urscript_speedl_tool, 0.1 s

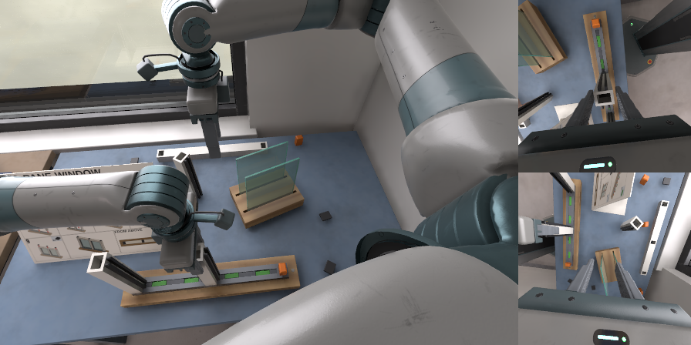R -100 430 394, 0 100 0, -9 0 100, 52. L -135 563 179, 0 100 0, 10 0 -100, 52. Base. Head -30 54. Camera 806, 0 81 59, 100 0 0

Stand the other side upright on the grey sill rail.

speedl(in_tool([0.000, 0.000, 0.000, 0.00, 0.00, 0.00]), a=5) # right
rq_move(152) # right
speedl(in_tool([-0.003, -0.002, -0.105, 0.00, 0.00, 0.00]), a=5) # left
rq_move(152) # left
set_base([0.000, 0.000, 0.00])
set_head([0.00, 0.00])
